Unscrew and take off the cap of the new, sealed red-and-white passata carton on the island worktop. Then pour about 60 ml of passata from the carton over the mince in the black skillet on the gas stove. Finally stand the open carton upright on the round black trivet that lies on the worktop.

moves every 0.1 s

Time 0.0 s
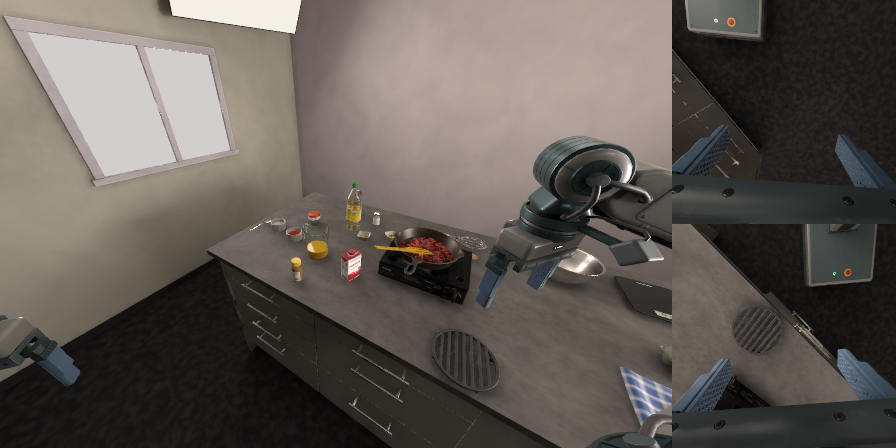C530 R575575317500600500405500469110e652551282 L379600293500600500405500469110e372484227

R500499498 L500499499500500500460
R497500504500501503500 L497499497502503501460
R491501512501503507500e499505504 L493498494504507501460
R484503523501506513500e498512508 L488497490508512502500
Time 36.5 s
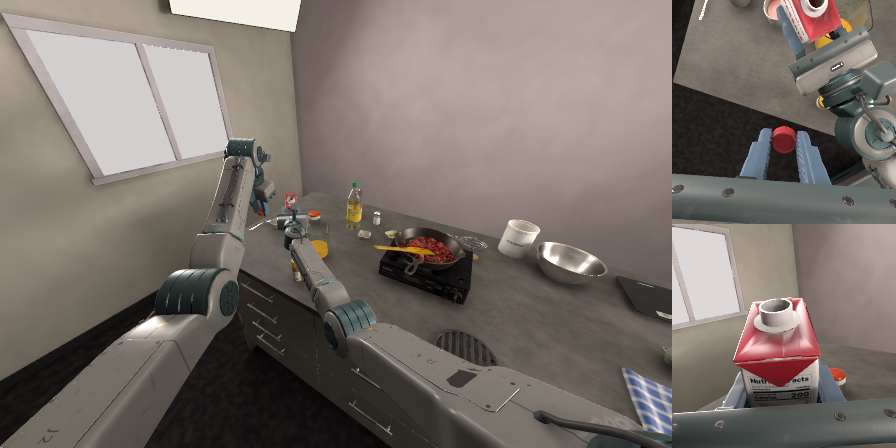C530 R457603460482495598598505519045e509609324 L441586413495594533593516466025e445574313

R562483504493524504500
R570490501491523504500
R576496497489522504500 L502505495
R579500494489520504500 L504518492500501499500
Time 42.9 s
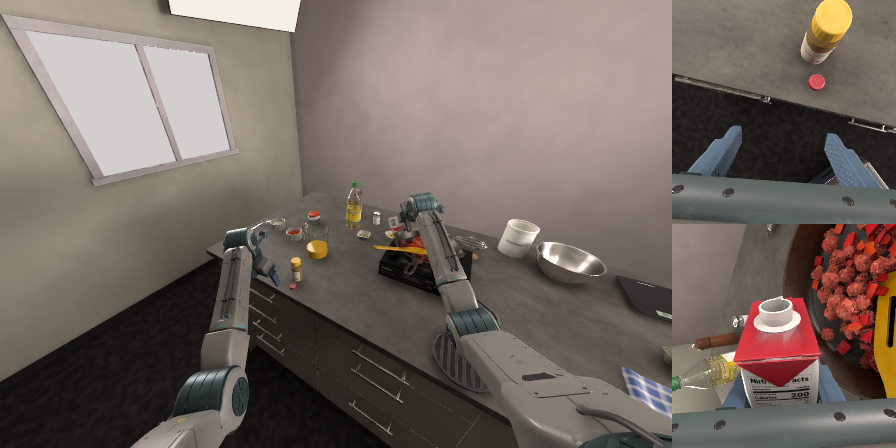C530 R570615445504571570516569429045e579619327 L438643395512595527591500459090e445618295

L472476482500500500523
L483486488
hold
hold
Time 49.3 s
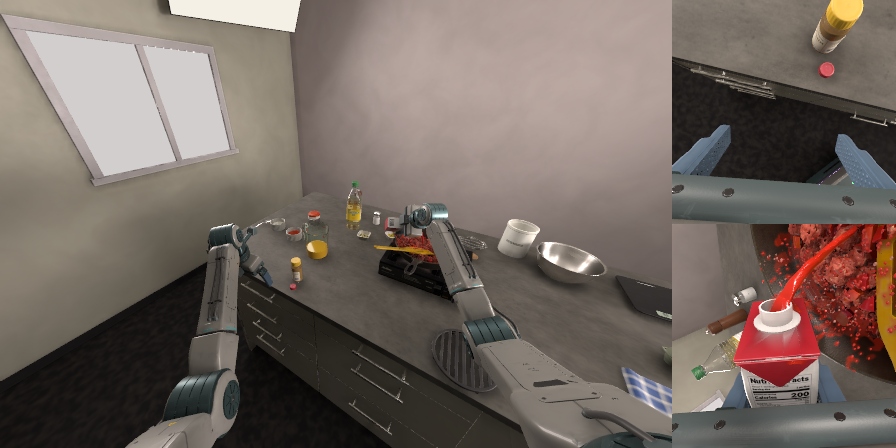C530 R565619445478565573490573433045e588621323 L432639392512596527591500459109e441620294

hold
hold
hold
hold
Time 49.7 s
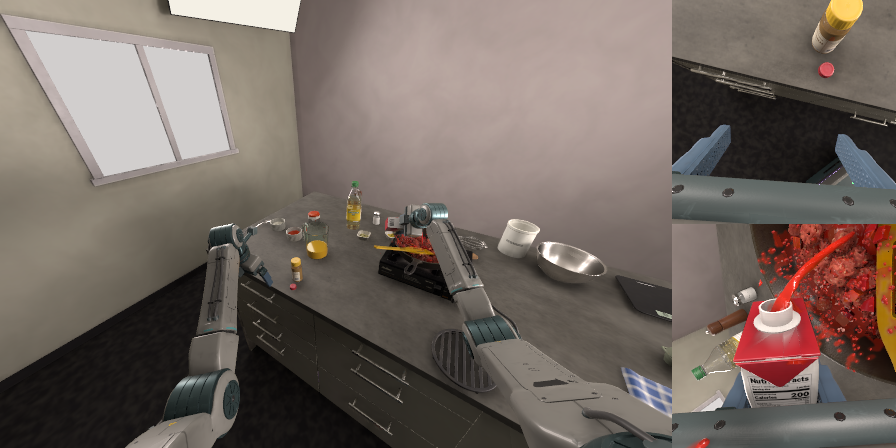C530 R565619445478565573490573432045e588621323 L432638392512596527591500459109e441620294

hold
hold
hold
hold
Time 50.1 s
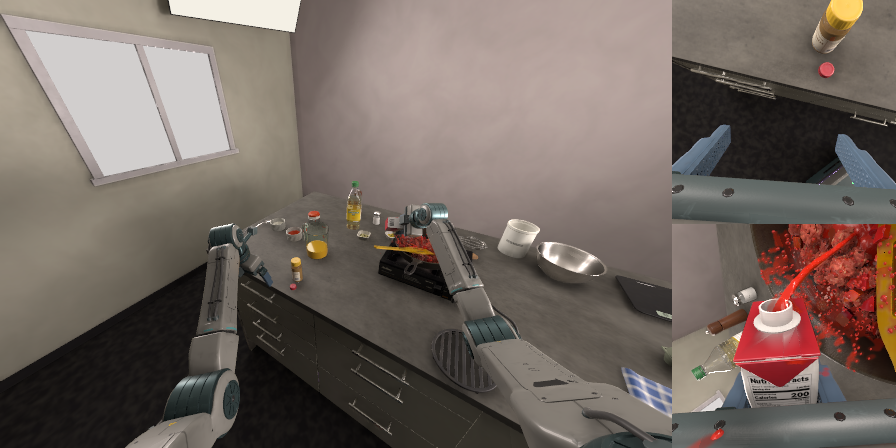C530 R565619445478565573490573432045e588621323 L433638392512596527591500459109e441620294

hold
hold
hold
hold
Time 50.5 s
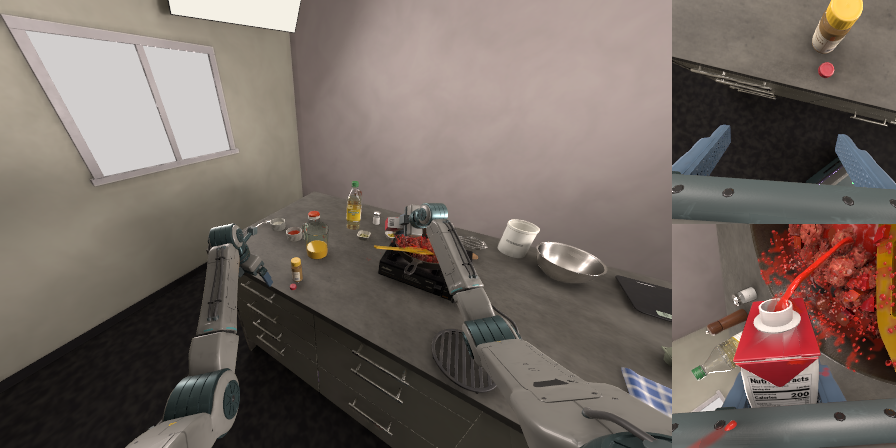C530 R565619445478565573490573432045e588621323 L432638392512596527591500459109e441620294

hold
hold
hold
hold
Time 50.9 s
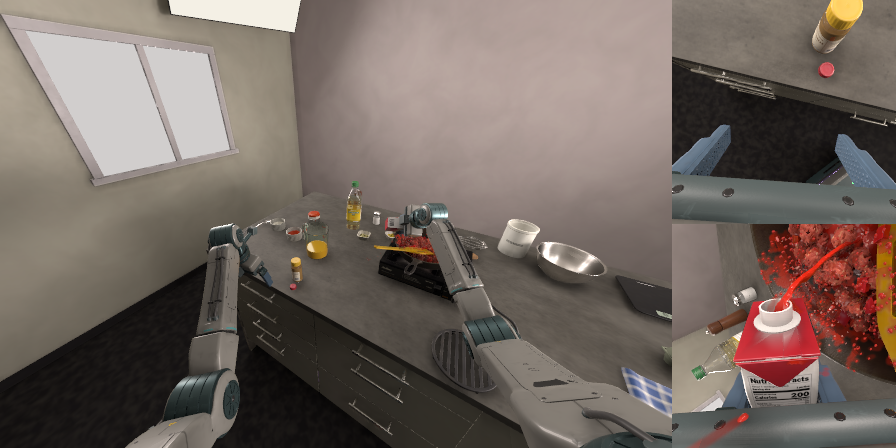C530 R565619445478565573490573432045e588621323 L432638392512596527591500459109e441620294

hold
hold
hold
hold
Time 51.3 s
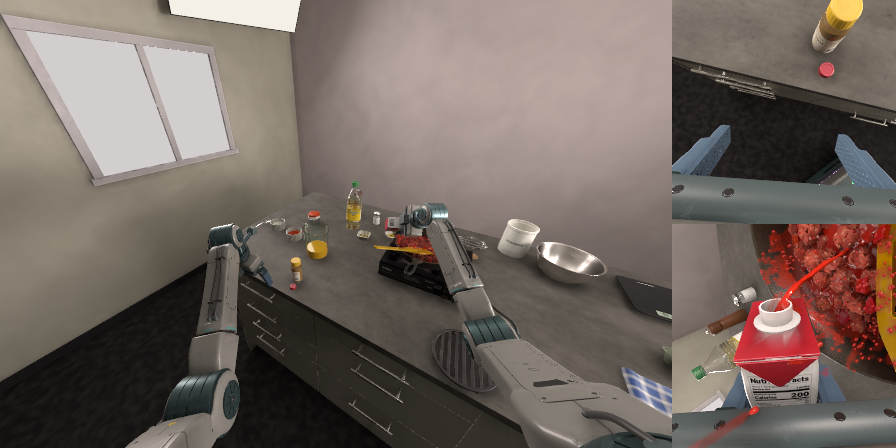C530 R565619445478565573490573432045e588621323 L432638392512596527591500459109e441620294

hold
hold
hold
hold
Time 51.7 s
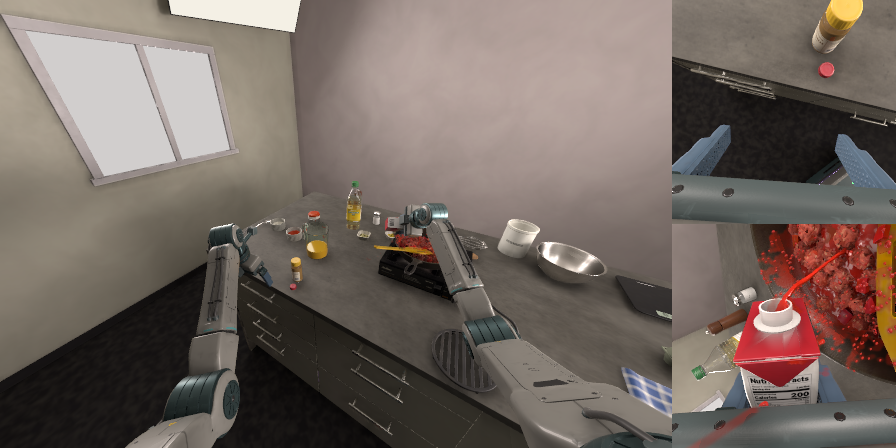C530 R565619445478565573490573432045e588621323 L432638392512596527591500459109e441620294

R500496497500501493500
R501496497499501486500
R501494497498500480500
R502492497497500478500
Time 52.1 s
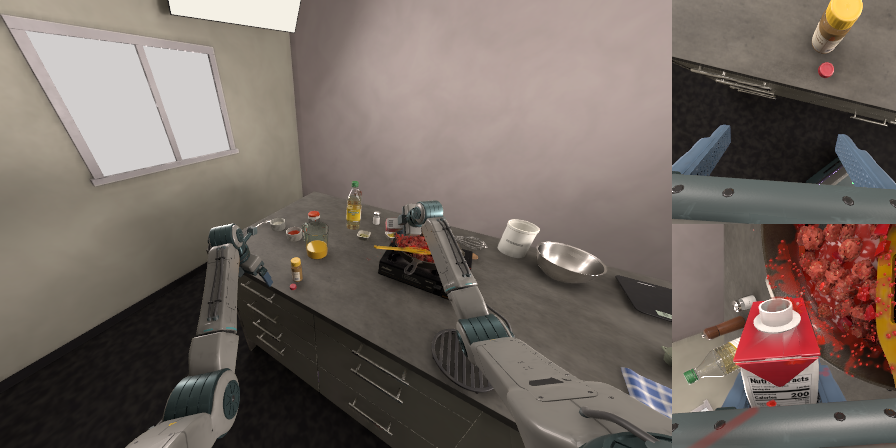C530 R566618445488568572501573431045e585621324 L432638392512596527591500459109e441620294

R503490497497500477500
R504488497498500477500
R505487497498500477500
R506485497498500478500
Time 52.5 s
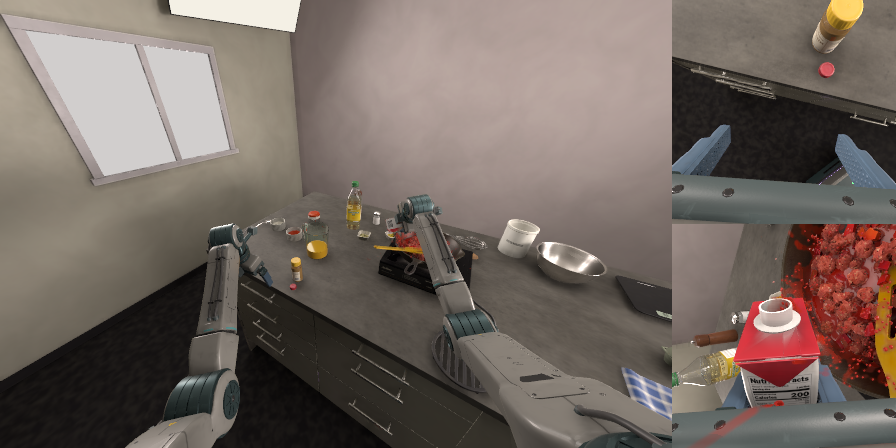C530 R568616445506571570519568429045e578620327 L433638392512596527591500459109e441620294

R507484497498500478500
R508484497497501479500
R505488497498501484500
hold
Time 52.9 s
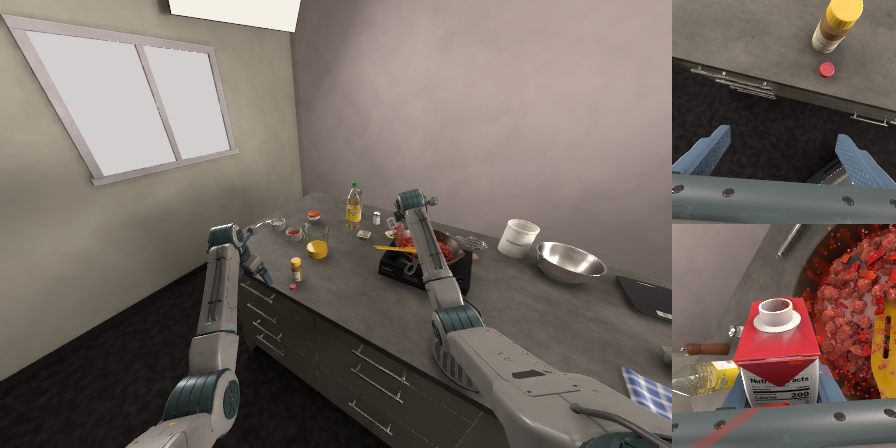C530 R570612444521570568532561427045e572619330 L433638392512596527591500459109e441620294

R500495497
hold
hold
hold
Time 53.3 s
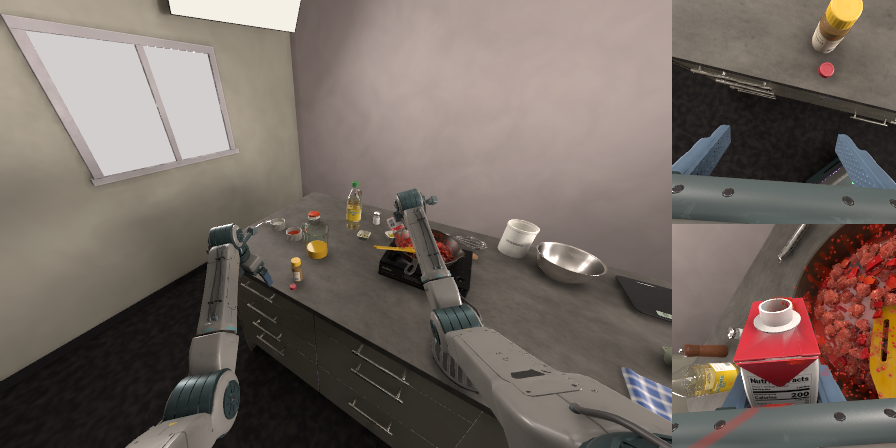C530 R570612444523570568533560427045e571619330 L433638392512596527591500459109e441620294

hold
hold
hold
hold
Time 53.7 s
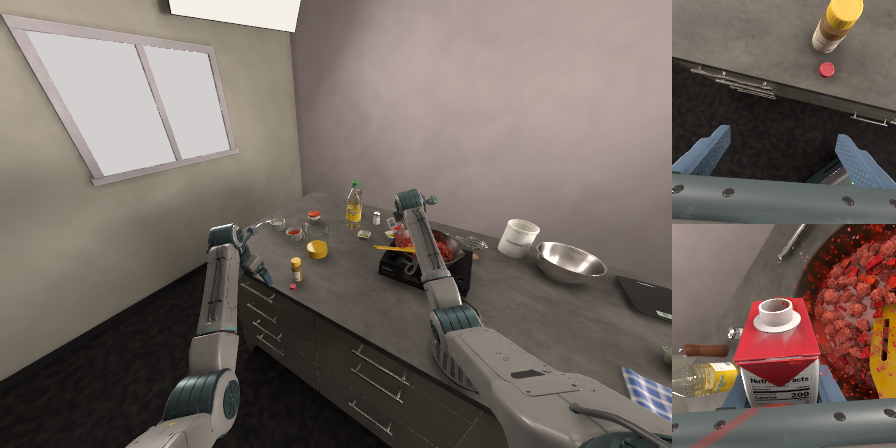C530 R570612444523570568533560427045e571619330 L433638392512596527591500459109e441620294

hold
hold
hold
hold
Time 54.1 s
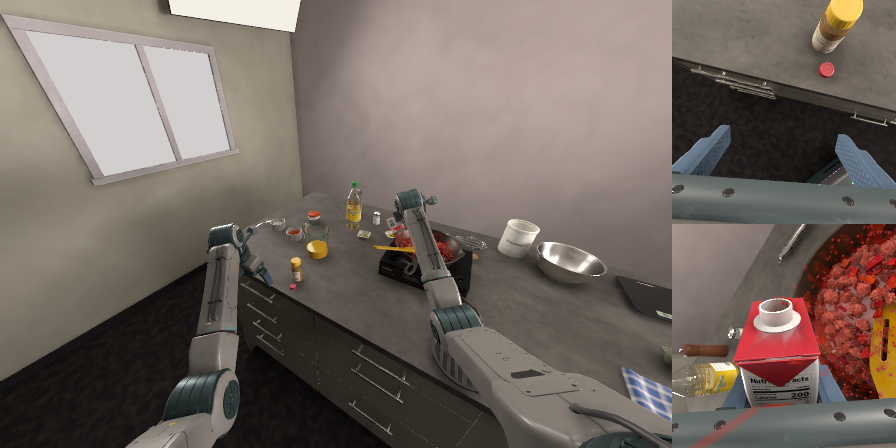C530 R570612444523570568533560427045e571619330 L433638392512596527591500459109e441620294

hold
hold
hold
hold
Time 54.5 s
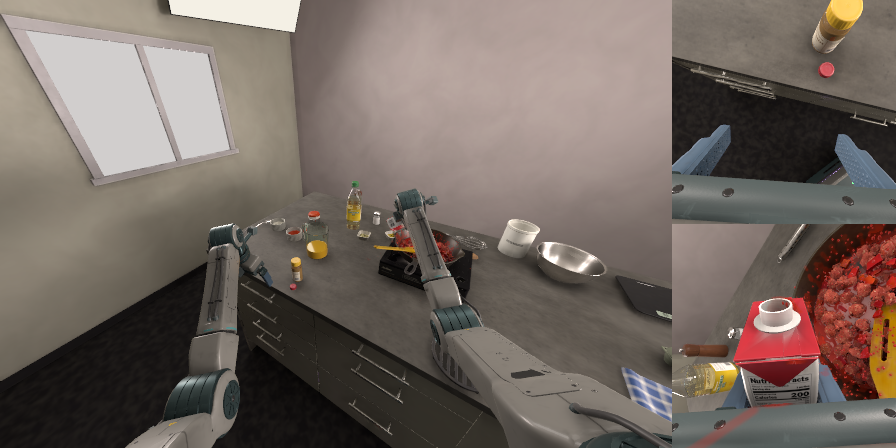C530 R570612444523570568533560427045e571619330 L433638392512596527591500459109e441620294

hold
hold
hold
hold
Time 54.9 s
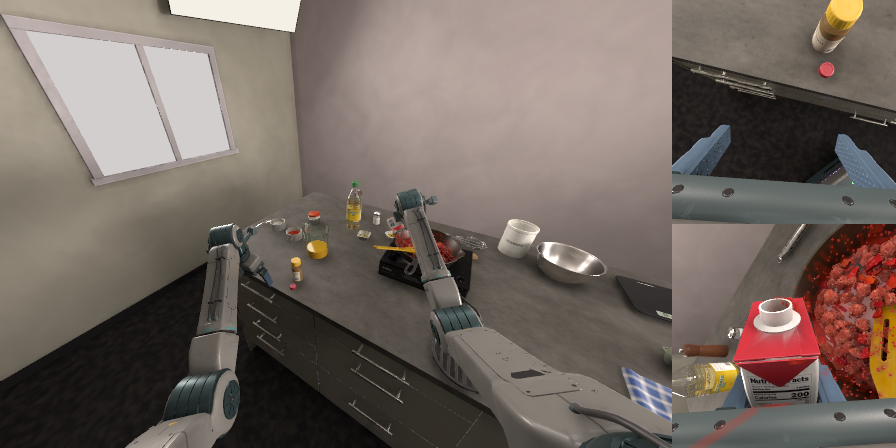C530 R570612444523570568533560427045e571619330 L433638392512596527591500459109e441620294

hold
hold
hold
hold
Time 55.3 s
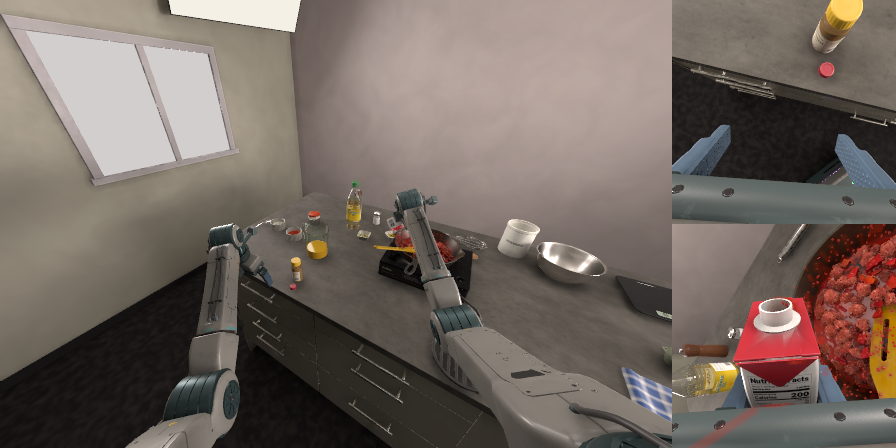C530 R570612444523570568533560427045e571619330 L433638392512596527591500459109e441620294

hold
hold
hold
hold
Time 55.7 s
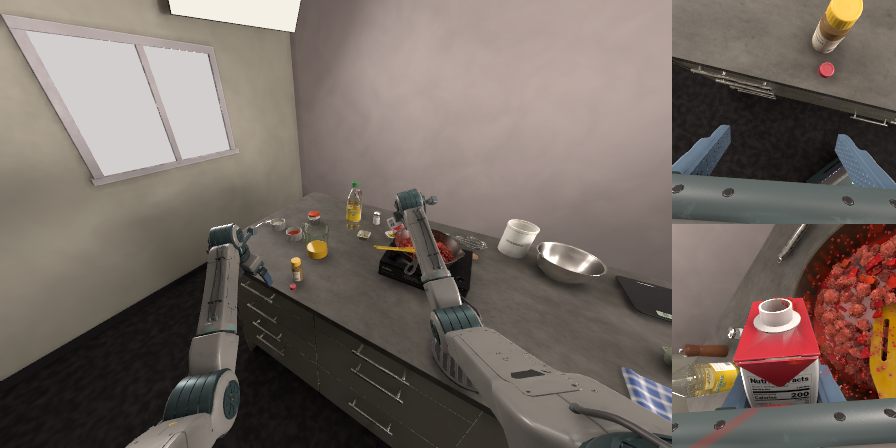C530 R570612444523570568533560427045e571619330 L433638392512596527591500459109e441620294

hold
hold
hold
hold
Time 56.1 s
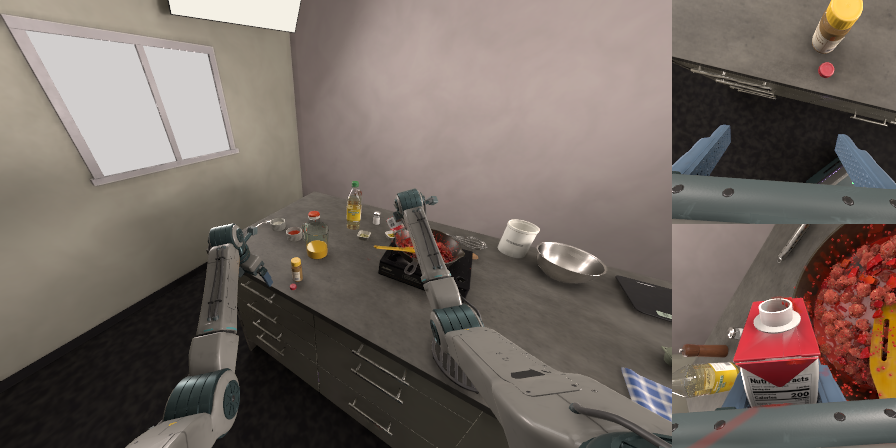C530 R570612444523570568533560427045e571619330 L433638392512596527591500459109e441620294

hold
R503496498500499495500
R506495498499499490500
R509495498499499483500
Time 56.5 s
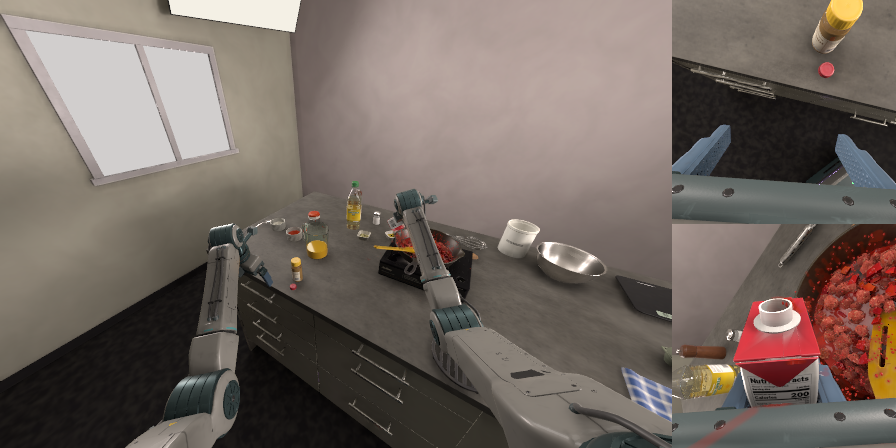C530 R571612444526569567537557427045e571619330 L433638392512596527591500459109e441620294

R511494497498500479500
R512493496498500476500
R513493495497500474500
R514491493497500474500
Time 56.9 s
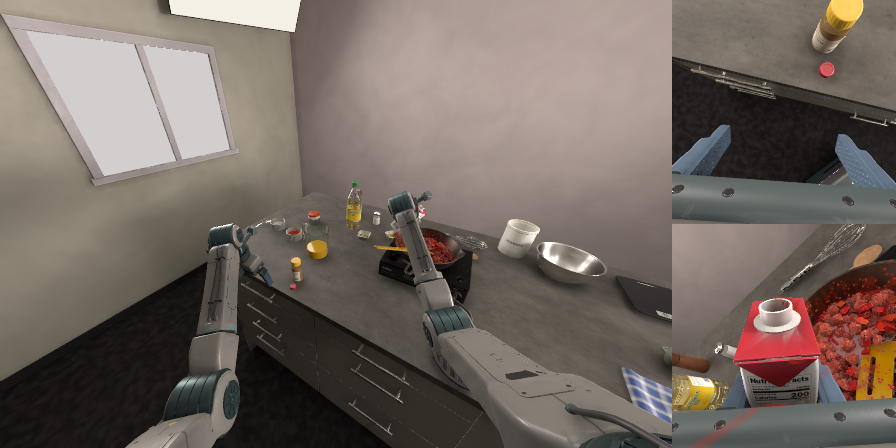C530 R576611444543562566550544426045e567620330 L433638392512596527591500459109e441620294

R515490490497500474500
R517486484498499474500
R519484477498499474500
R523480466498499474500
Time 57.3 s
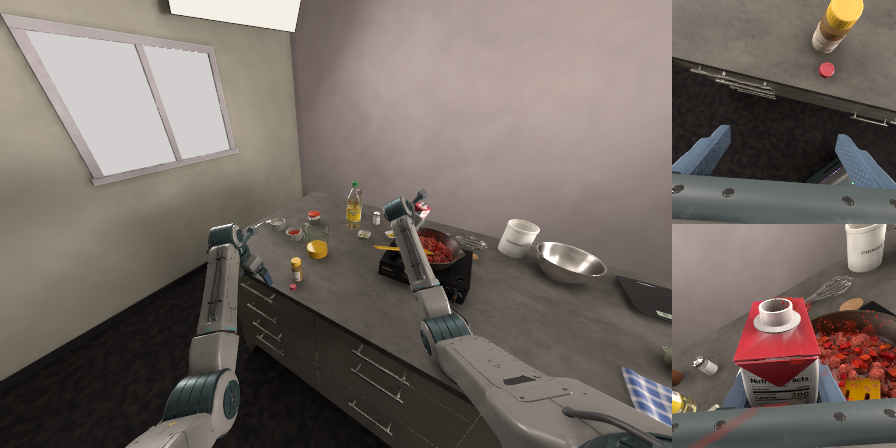C530 R581607439559549564561525425045e565624327 L433639392512596527591500459109e442620294

R527479455498500475500
R530481445498500478500
R532485437498500481500
R530492432499500485500
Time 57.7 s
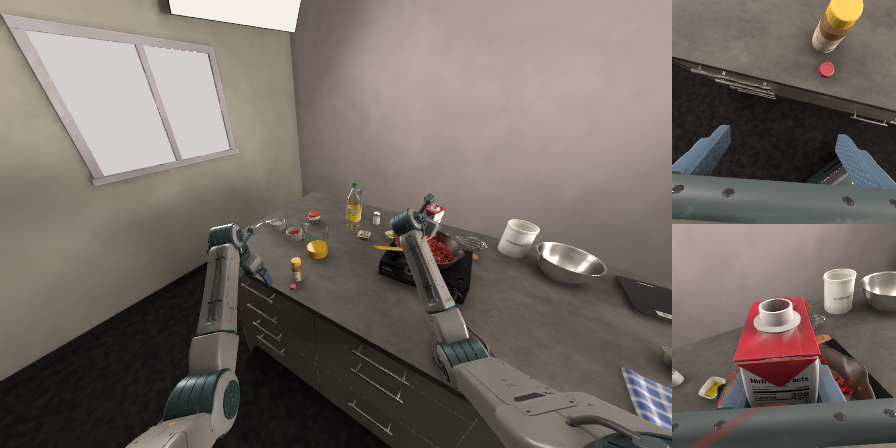C530 R590603423568536564566508425045e573632317 L433638392512596527591500459109e442620294

R526499428499500489500
R519506427499500493500
R513511426499500495500
R507517427
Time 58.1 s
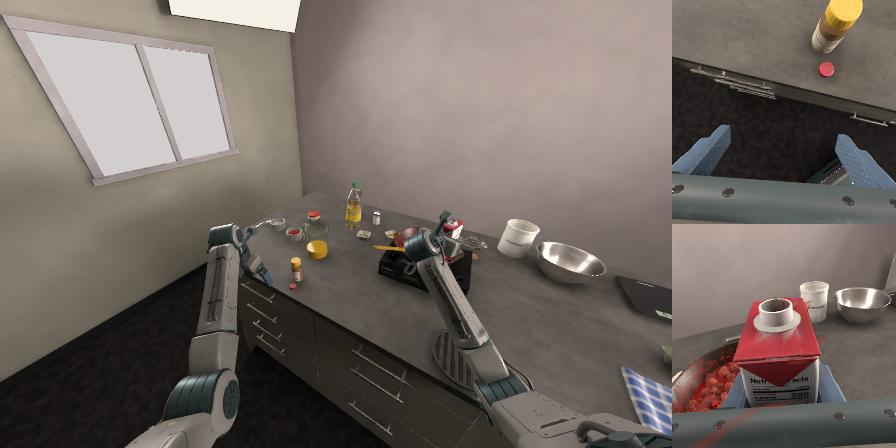C530 R596605400571530564567501425045e589639302 L432638392512596527591500459109e441620294

R504522427500501498500
R502527429
R501532431500502499500
R500536433
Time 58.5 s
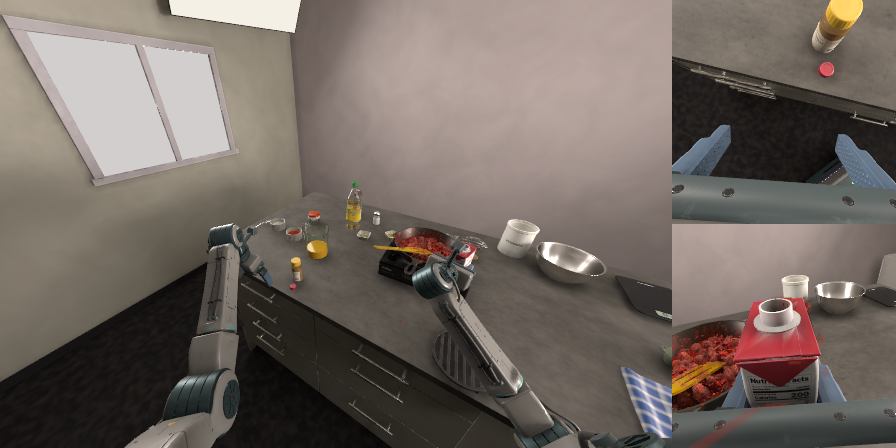C530 R597614379572529563566500425045e601644283 L432638392512596527591500459109e441620295

R500539434500502500500
R500541435
R501542436
R502542436
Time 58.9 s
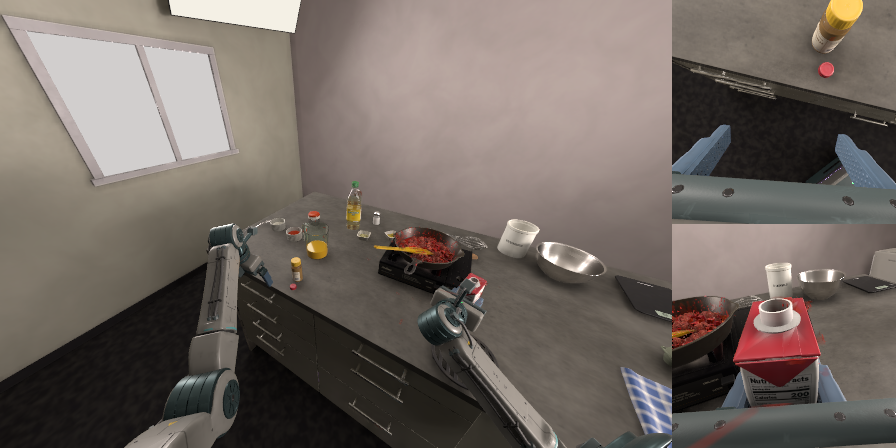C530 R597626361573529562565500424045e606647261 L432638393512596527591500459109e441620295

R503542438
R503541450
R503539465
R501534481
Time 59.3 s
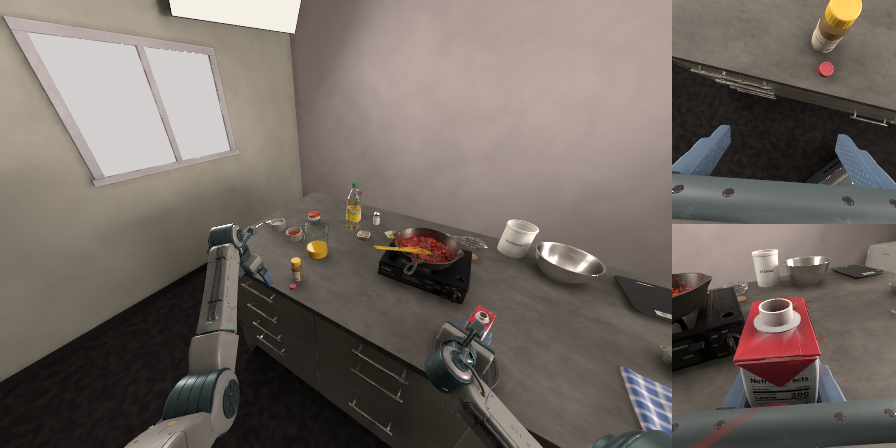C530 R598641345573529562565501424045e607646239 L432638393512595527591500459109e441620295

R500527491
R499517497
hold
hold
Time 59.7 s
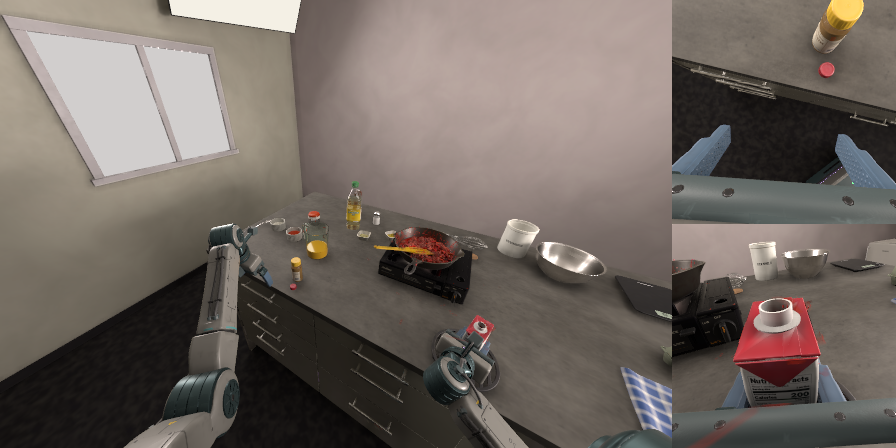C530 R598647343573529562565500424045e605647233 L432639393512596527591500459109e441620295

hold
R499498498
hold
hold
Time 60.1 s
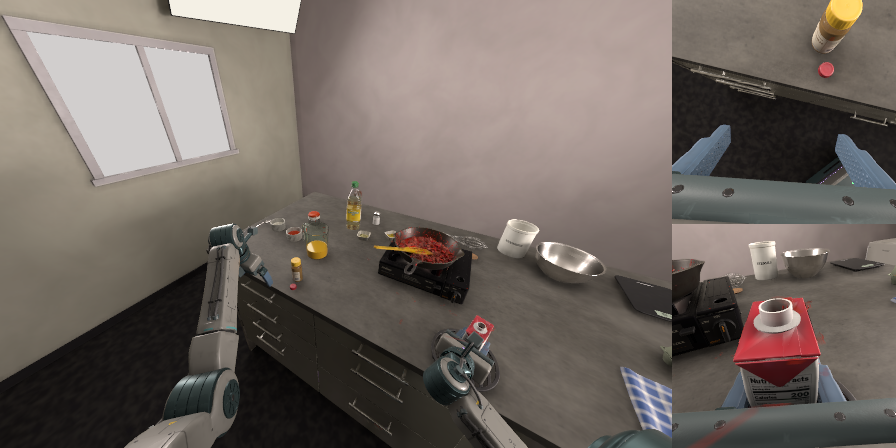C530 R598647343573529562565500424045e605647233 L432638393512595527591500459109e441620295

hold
R499498499
hold
hold
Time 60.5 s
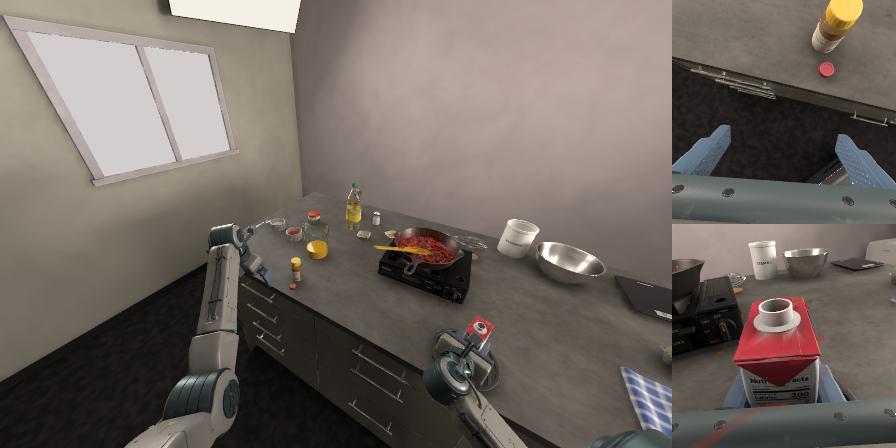C530 R598647343573529562565500424045e605647233 L432638393512596527591500459109e441620295

hold
hold
hold
hold
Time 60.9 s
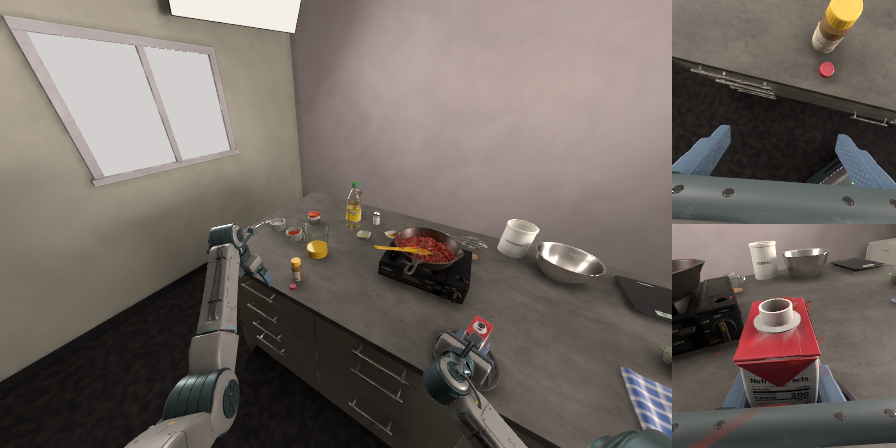C530 R598647343573529562565500424045e605647233 L432639393512596527591500459109e441620295

R499500499
R499503499
R499505498
R499505498
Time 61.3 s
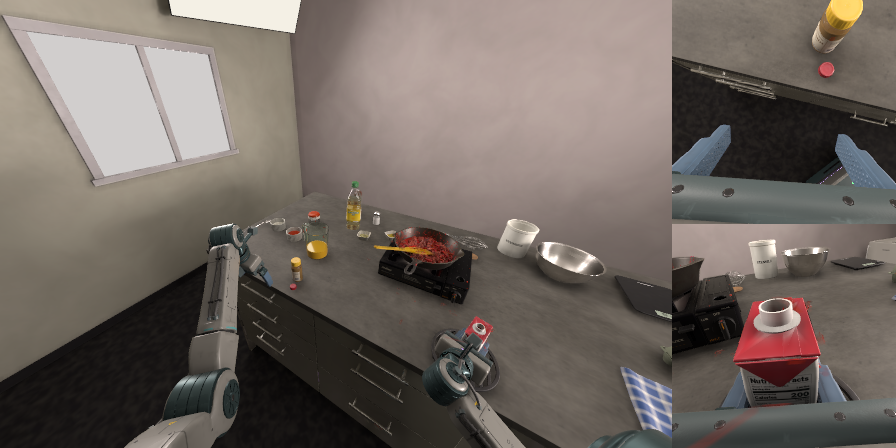C530 R598649343573529562565500424045e604647233 L432639393512596527591500459109e441620295

R499505498
R499505498
R499498498
hold
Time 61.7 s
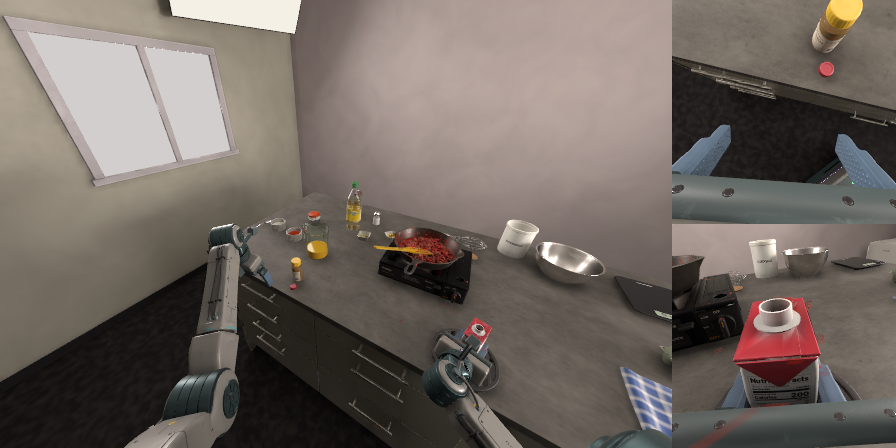C530 R598650344573529562565500424045e604647233 L433638393512595527591500459109e441620295

R500498499
hold
hold
hold
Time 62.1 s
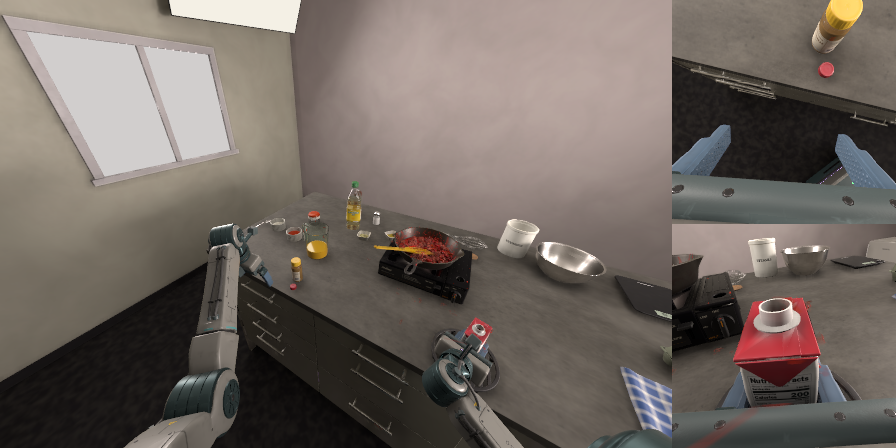C530 R598649343573529562565500424045e604647233 L433638393512595527591500459109e441620295

hold
hold
hold
hold
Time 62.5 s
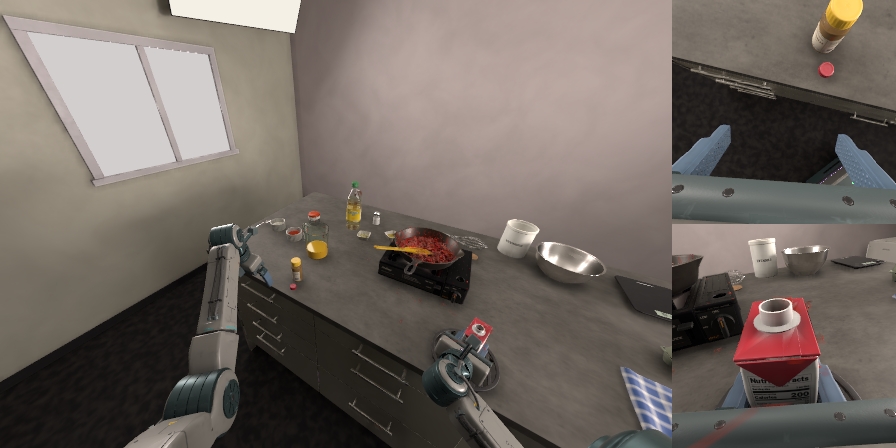C530 R598649343573529562565500424045e604647232 L432638393512595527591500459109e441620295

hold
hold
hold
hold
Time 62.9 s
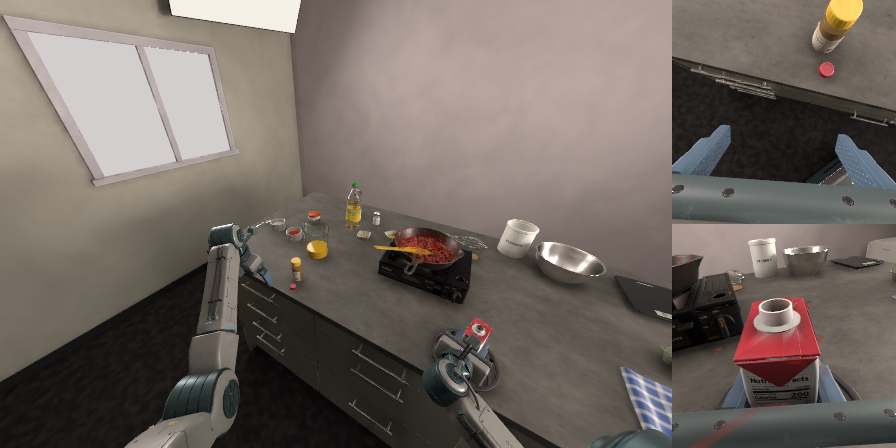C530 R598649343573529562565500424045e604647232 L432638393512596527591500459109e441620295

hold
hold
hold
hold
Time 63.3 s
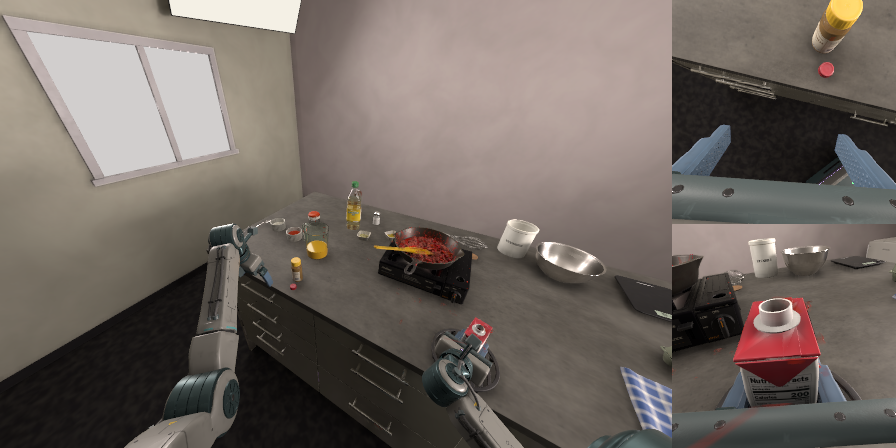C530 R598649343573529562565500424045e604647232 L432638393512596527591500459109e441620295

hold
hold
hold
hold
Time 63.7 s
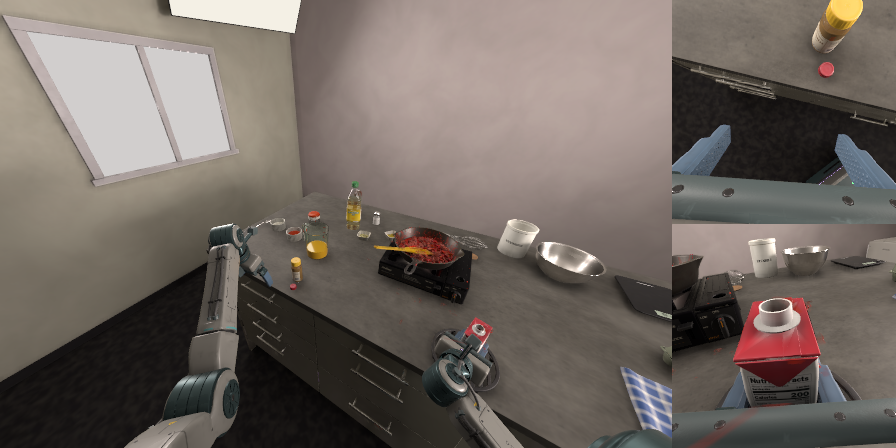C530 R598649343573529562565500424045e604647232 L432638393512596527591500459109e441620295

hold
hold
hold
hold
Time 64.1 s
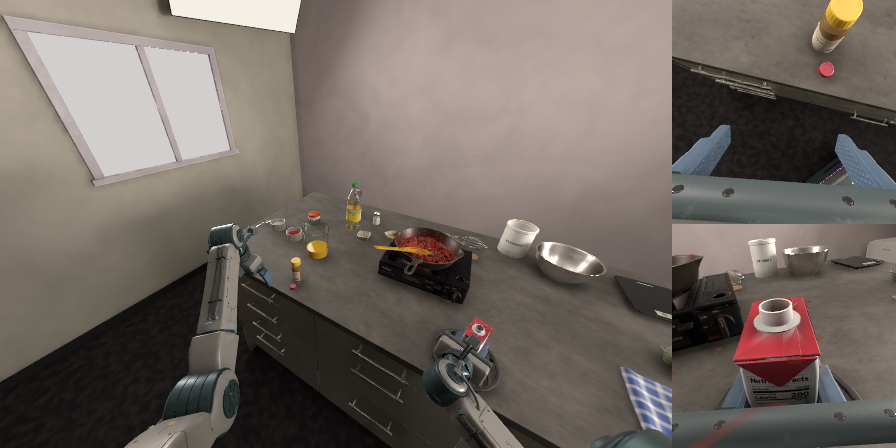C530 R598649343573529562565500424045e604647232 L432638393512596527591500459109e441620295

hold
hold
hold
hold
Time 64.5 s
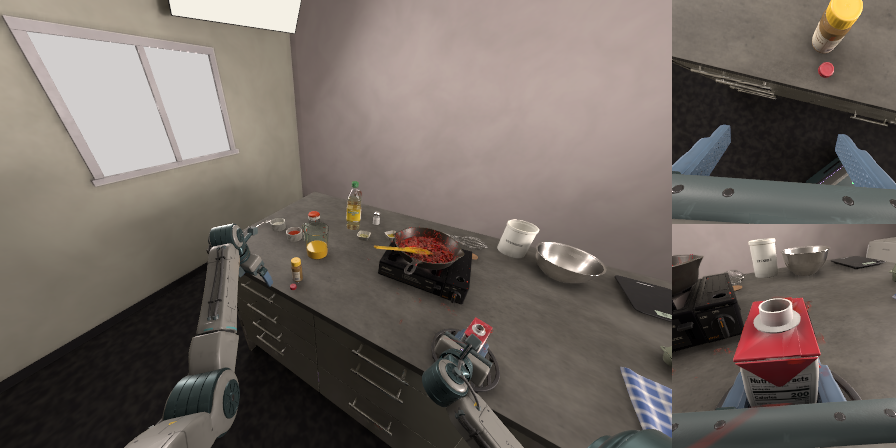C530 R598649343573529562565500424045e604647232 L432638393512596527591500459109e441620295

hold
hold
hold
hold
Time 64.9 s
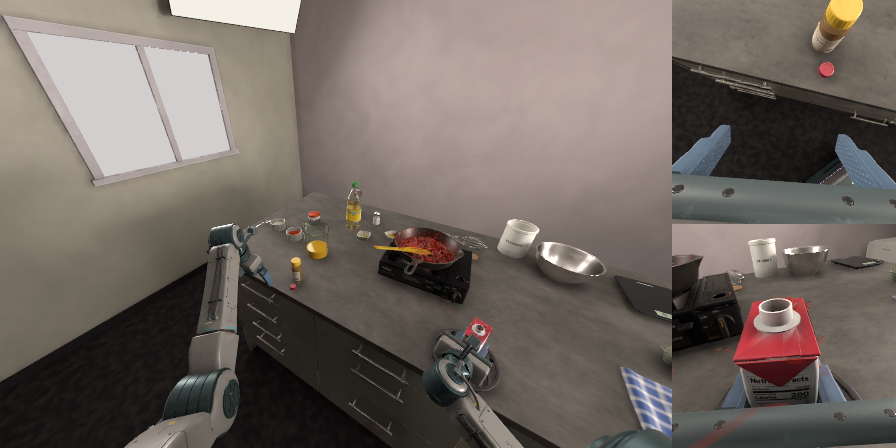C530 R598649343573529562565500424045e604647232 L432638393512596527591500459109e441620295

hold
R499498498500500500540
R499498498500500500540
R499499498500500500540
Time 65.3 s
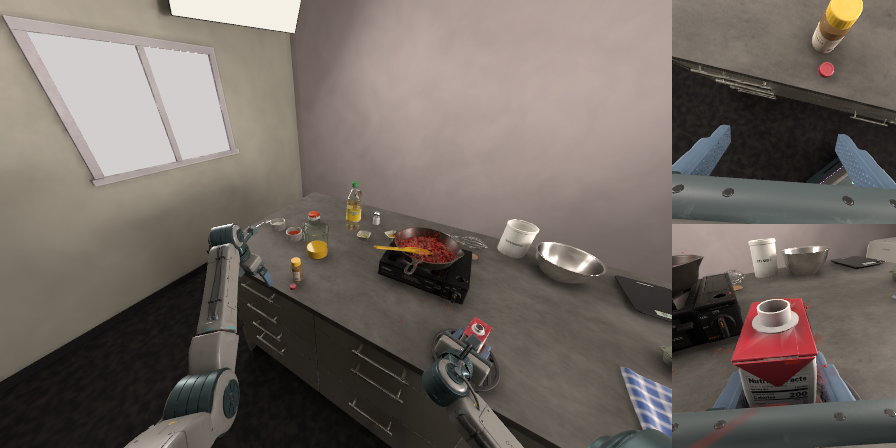C530 R598649343573529562565500424066e604647232 L432638393512595527591500459109e441620295

R499499499500500500540
R500499499500500500533
hold
hold
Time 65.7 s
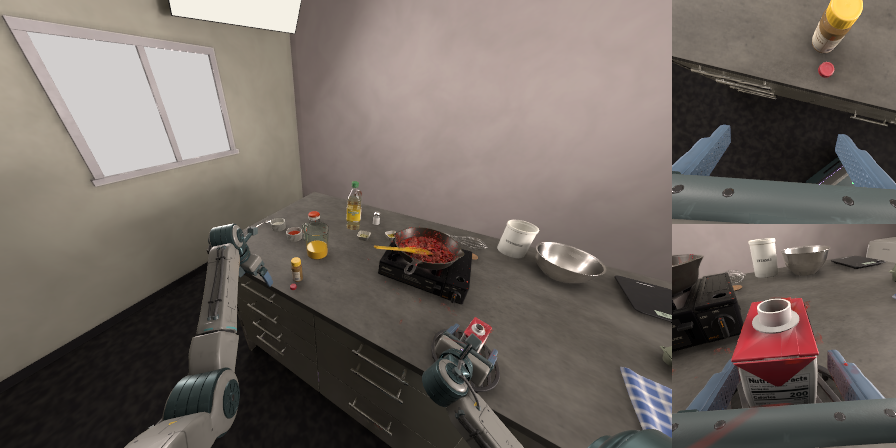C530 R598649344573529562565500424100e604647233 L432639393512596527591500459109e441620295

hold
hold
hold
hold
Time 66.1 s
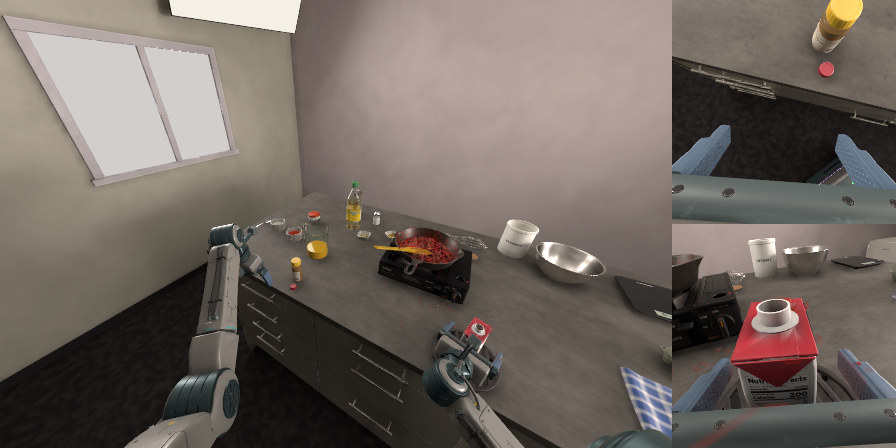C530 R598649344573529562565500424110e604647233 L433638393512595527591500459109e441620295

hold
hold
hold
hold
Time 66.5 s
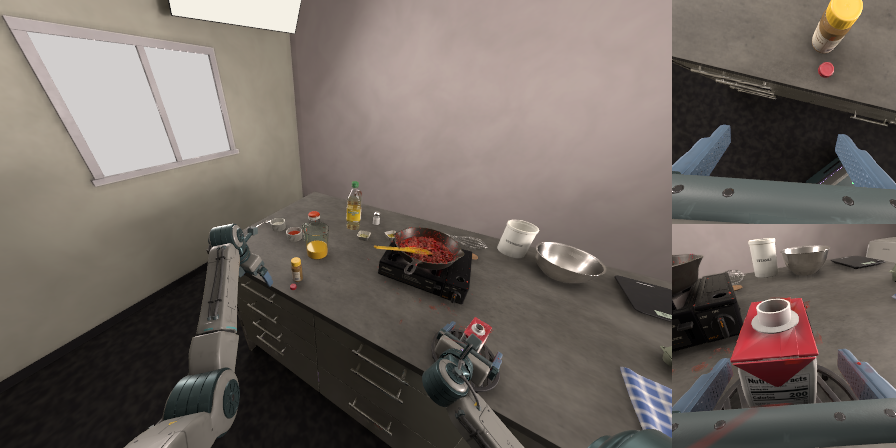C530 R598649344573529562565500424110e604647233 L433638393512595527591500459109e441620295

R497498497
R494497494
R487495488
R480493482
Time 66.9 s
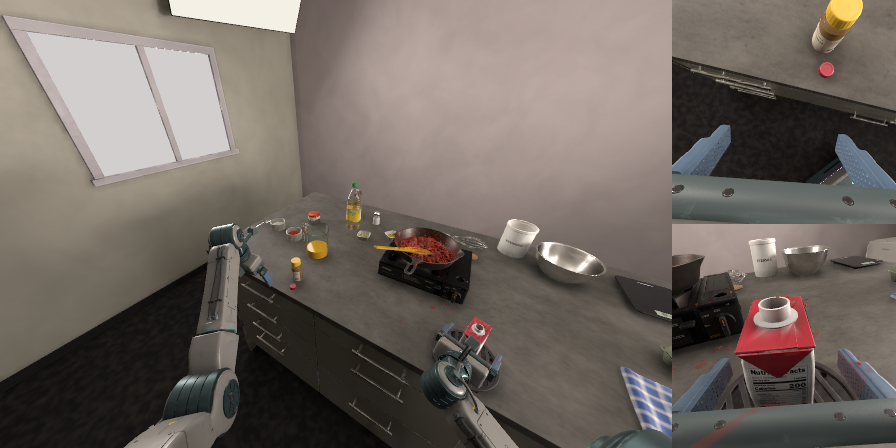C530 R596649342573529562565500424110e601648231 L432638393512596527591500459109e441620295

R474489477
R469486473
R467483471
R466482470
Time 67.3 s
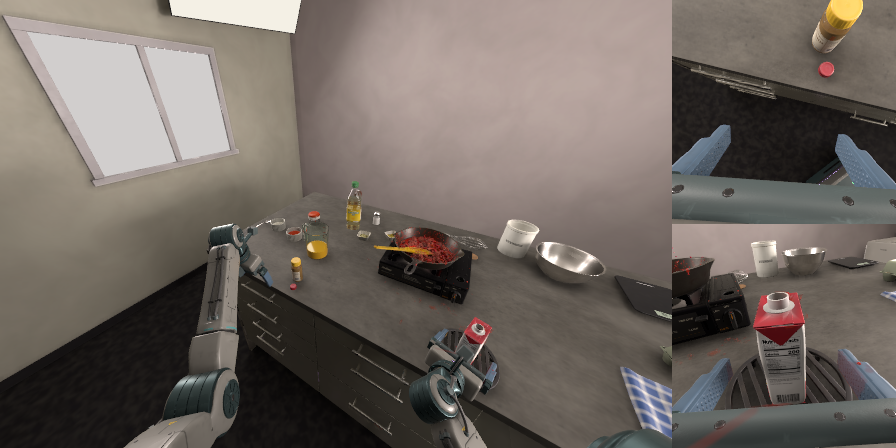C530 R586645334573530562565500424110e585653222 L433638393512596527591500459109e441620295

R470483473
R477485479
R486490486
R493494493
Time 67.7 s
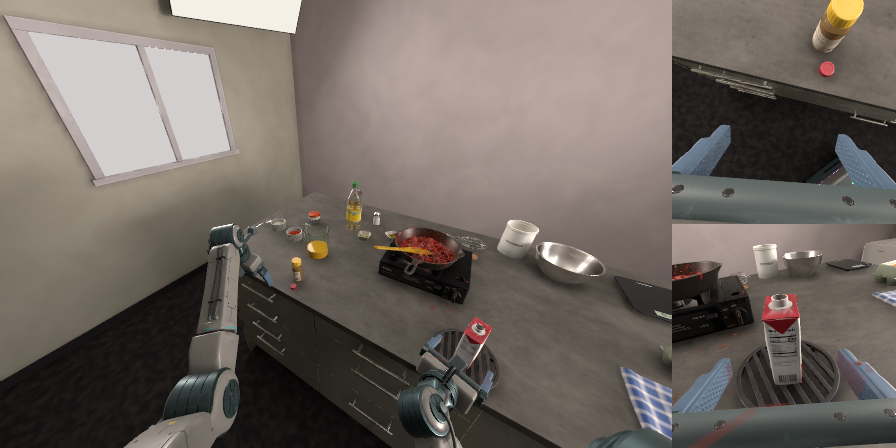C530 R580641328573529562565500424110e564654212 L433638393512595527591500459109e442620295

hold
hold
R500499499
hold
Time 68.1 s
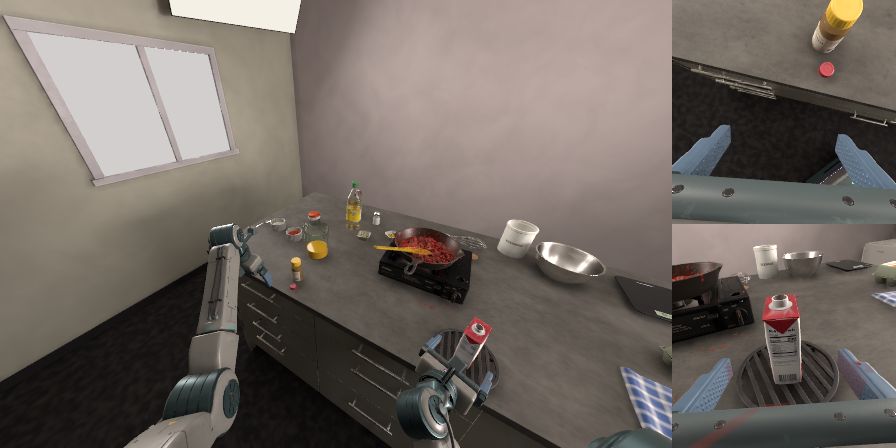C530 R579641328573529562565500424110e562654211 L433638393512595527591500459109e441620295

hold
hold
hold
R501500499
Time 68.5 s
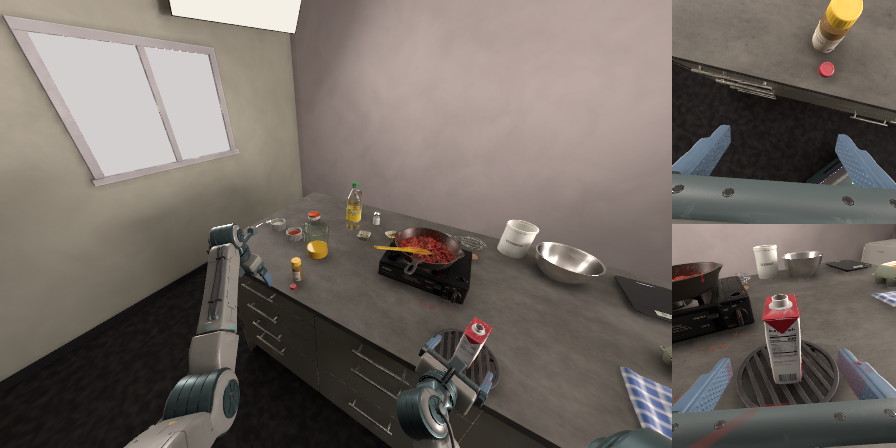C530 R579641328573529562565500424110e562654211 L433638393512595527591500459109e441620295

hold
hold
hold
hold
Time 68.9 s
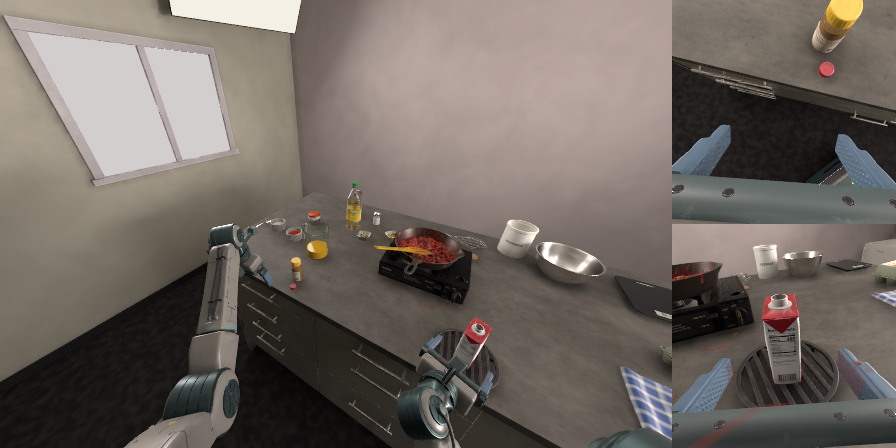C530 R579641328573529562565500424110e563653211 L433638393512595527591500459109e441620295

hold
hold
hold
hold
